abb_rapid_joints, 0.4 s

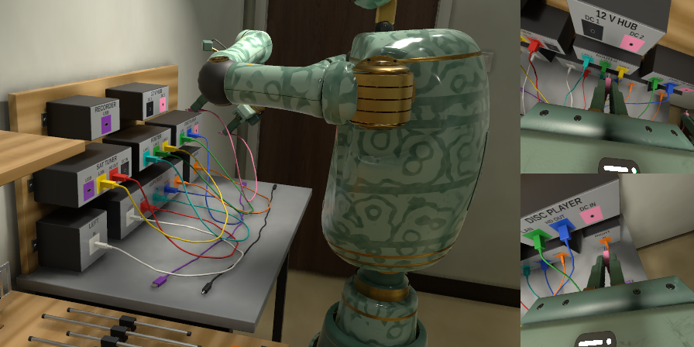R joints 103 83 -112 120 60 -57 -102, 507 -419 187, 66 -8 -74, -12 -99 0, 10. L joints 94 -12 -79 83 92 -133 -42, 509 -122 309, 65 6 -76, 8 -100 -1, 10. Torso joints 324. Base. Camera 82 1110 531, 19 -94 -29, -97 -22 7
T_ROB_R: MoveAbsJ [102.7,83.4,-111.7,119.9,59.5,-57.5,-101.8], vmax, fine, tool0;
T_ROB_R: g_MoveTo 9.8;
T_ROB_L: MoveAbsJ [94.0,-11.9,-78.7,83.4,92.3,-133.1,-42.0], vmax, fine, tool0;
T_ROB_L: g_MoveTo 9.8;
Set_torso [324.4];
Set_base [0.0,0.0,0.0];

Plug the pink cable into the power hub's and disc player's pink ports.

T_ROB_R: MoveAbsJ [102.2,76.7,-110.4,108.4,66.6,-49.2,-117.0], vmax, fine, tool0;
T_ROB_R: g_MoveTo 0.0;
T_ROB_L: MoveAbsJ [92.5,-15.1,-74.9,70.7,77.7,-117.8,-64.7], vmax, fine, tool0;
T_ROB_L: g_MoveTo 0.0;
